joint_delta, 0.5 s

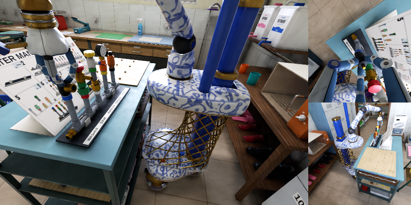R joints -53 38 -3 68 -2 75 113, 418 419 1026, 5 -6 -100, 48 -88 8, 17, tips 0 -11 143, 18 12 147, -13 11 147. Torso joints 524. Base. Camera 98 754 1235, 9 -81 -58, -99 -16 6

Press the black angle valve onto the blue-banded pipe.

R498500500498500507501485t500514493i472482482m525482482 T499 B500500500
